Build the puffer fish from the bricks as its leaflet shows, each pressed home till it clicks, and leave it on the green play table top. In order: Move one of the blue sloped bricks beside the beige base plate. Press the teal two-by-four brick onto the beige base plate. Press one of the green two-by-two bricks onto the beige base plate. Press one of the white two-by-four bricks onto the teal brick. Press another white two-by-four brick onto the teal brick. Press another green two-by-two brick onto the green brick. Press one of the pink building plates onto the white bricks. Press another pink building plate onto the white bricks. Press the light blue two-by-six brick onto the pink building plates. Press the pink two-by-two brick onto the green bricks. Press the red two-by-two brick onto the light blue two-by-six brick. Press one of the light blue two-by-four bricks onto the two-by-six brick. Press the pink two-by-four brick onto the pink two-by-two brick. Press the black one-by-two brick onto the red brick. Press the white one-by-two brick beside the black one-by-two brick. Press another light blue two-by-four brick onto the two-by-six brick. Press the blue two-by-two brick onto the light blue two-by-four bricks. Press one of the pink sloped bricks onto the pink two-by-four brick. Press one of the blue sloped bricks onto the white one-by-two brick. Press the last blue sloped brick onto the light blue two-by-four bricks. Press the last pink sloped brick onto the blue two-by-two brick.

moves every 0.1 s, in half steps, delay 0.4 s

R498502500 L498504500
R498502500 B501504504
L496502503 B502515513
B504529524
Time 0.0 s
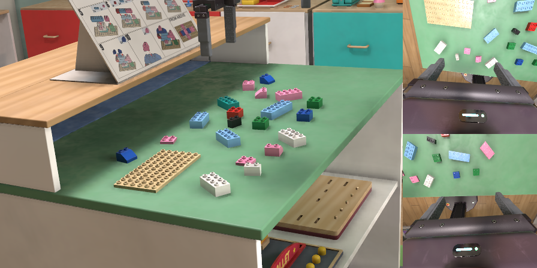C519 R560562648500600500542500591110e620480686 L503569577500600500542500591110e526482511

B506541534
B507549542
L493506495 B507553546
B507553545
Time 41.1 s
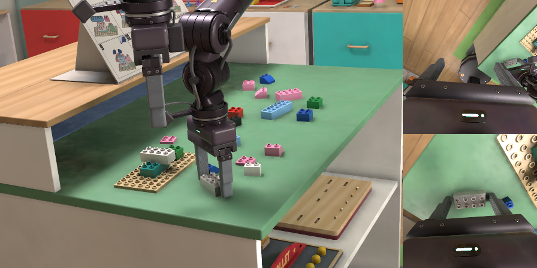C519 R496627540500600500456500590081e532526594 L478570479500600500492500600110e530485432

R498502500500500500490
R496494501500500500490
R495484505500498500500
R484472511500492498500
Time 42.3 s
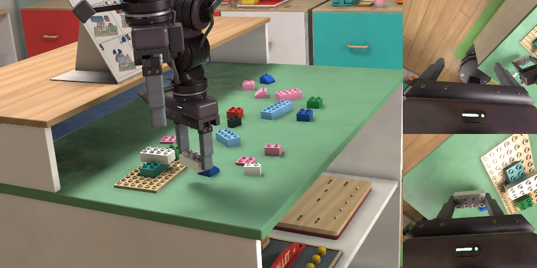C519 R484614548500600500435500576063e531516594 L478570479500600500492500600110e530485432

R457524523500478502500
R476544514502488500500
R487548506502494500500
R492540501
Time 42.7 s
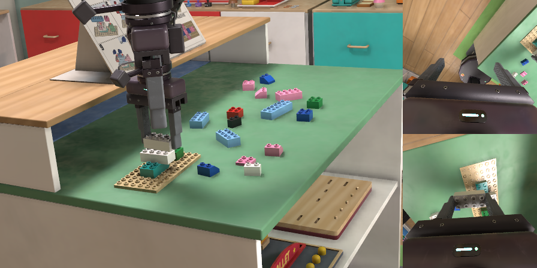C519 R468609557500600500414500552063e530515584 L478570479500600500492500600110e530485432

R492526503
R492516503
hold
hold
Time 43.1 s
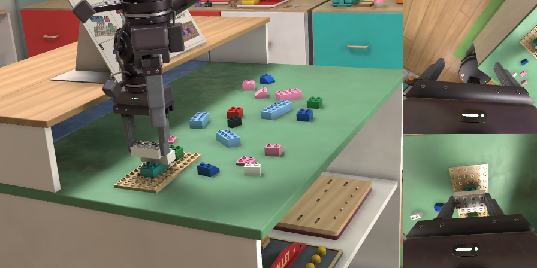C519 R464617559500600500410500544063e531523578 L478570479500600500492499600110e530485432

hold
R494504501
hold
R494508503
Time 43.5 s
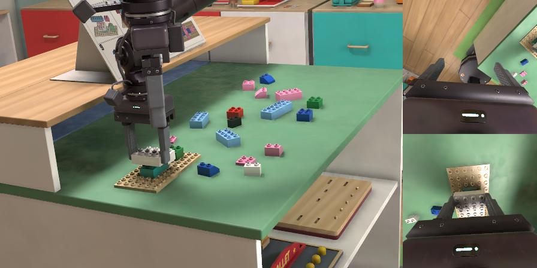C519 R464619559500600501410500544063e531524577 L478570479500600500492500600110e530485432

R495510505
R495514505
R494516503
R494520501
R494526501498500500500
R494528501
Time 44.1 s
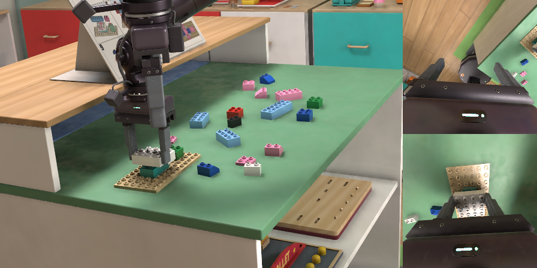C519 R465620560500600500410500544063e531525578 L478570479500600500492500600110e530485432

hold
hold
hold
R494512501500500498510
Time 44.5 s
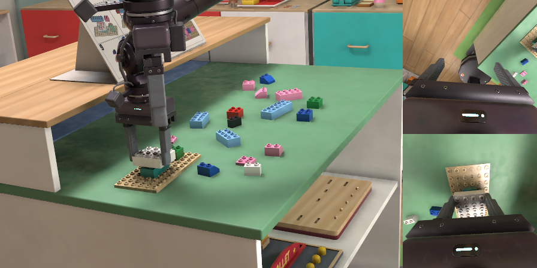C519 R465621560499600500410499544063e532526577 L479570479499600501492499600110e530485432

R494506501500500498509
hold
R494506501
hold
hold
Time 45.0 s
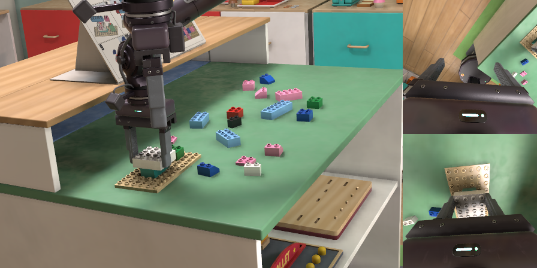C519 R465621560500600500410500544063e532526577 L478570479500600500492500600110e530485432

hold
R492502501
R492494501
R494482503
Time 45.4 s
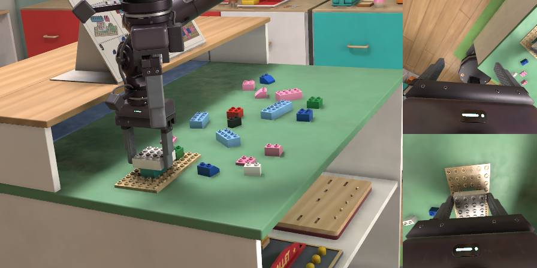C519 R465621560500600500410500544072e532526577 L478570479500600500492499600110e530485432

R497464507500498500500
R504452512500494498480
R518454525497490496500
R535466541497482496500
R552484558497474494500e515444607
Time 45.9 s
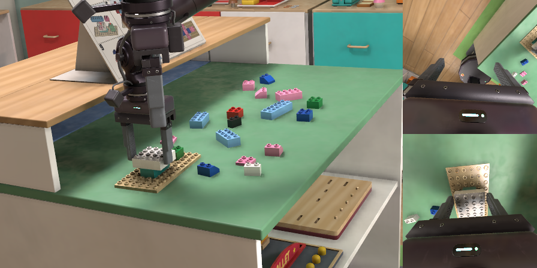C519 R465617560500600500410500544072e531521581 L478570479500600501492499600110e530485432

R566502568495468493500e526454607
R575510575494466491500
R576512579494464491500
R576514579493464493500
